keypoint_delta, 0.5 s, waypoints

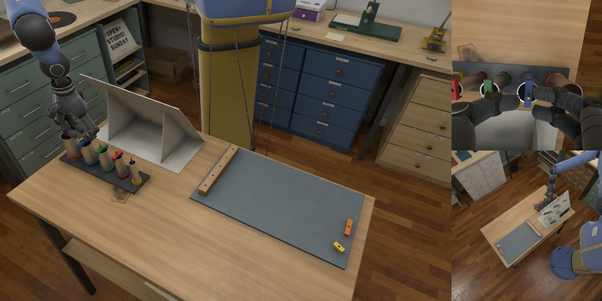R -463 710 791, 0 100 -1, -89 1 45, 18, tips 0 -21 158, 15 19 160, -15 19 160. Base. Camera 853, 2 70 72, 100 -3 0

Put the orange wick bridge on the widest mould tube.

R599474469496501504504500500t500500500i500500500m500500500 B500500500
